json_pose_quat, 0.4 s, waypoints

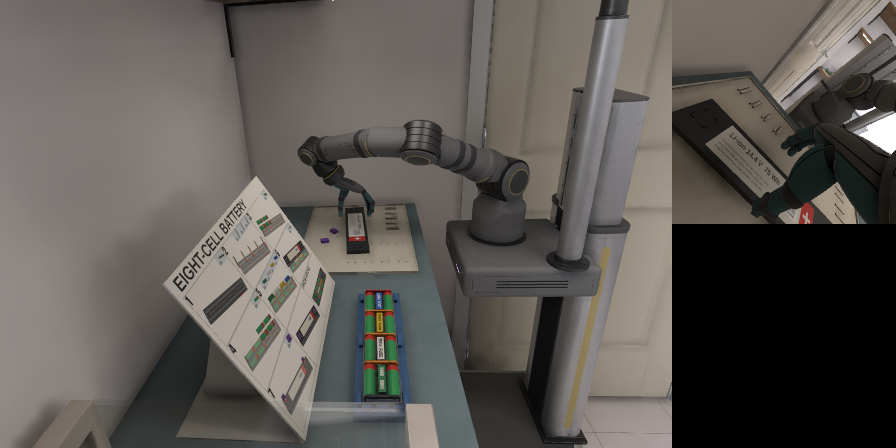R 438 -75 915, 0 0 -100, -100 -7 0, 68, tips 13 -1 105, 18 80 106, 3 79 105. Base. Camera 373 1068 1389, 10 -91 -41, -100 -8 -6
{"arm": {"position": [0.438, -0.075, 0.915], "rotation": [0.001, 0.733, -0.681, 0.000], "gripper": 0.068, "thumb": [0.013, -0.001, 0.105], "index": [0.018, 0.080, 0.106], "middle": [0.003, 0.079, 0.105]}, "base": [0.000, 0.000, 0.000]}

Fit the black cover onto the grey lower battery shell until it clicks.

{"arm": {"position": [0.439, -0.074, 0.880], "rotation": [0.001, 0.733, -0.680, 0.000], "middle": [0.003, 0.080, 0.106]}}
